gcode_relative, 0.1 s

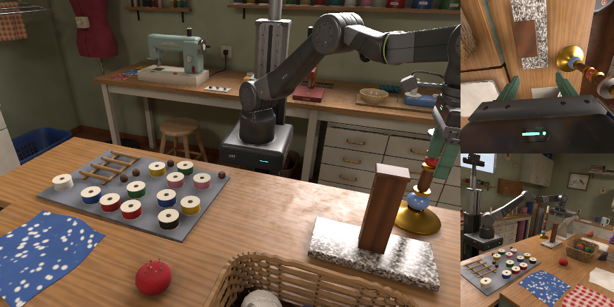R 583 479 262, 0 -1 -100, -100 6 0, 76. Base. Camera 1212 255 570, -84 -27 -48, -31 95 0

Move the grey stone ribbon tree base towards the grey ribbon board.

G91 G1 X1.7 Y-11.0 Z3.2
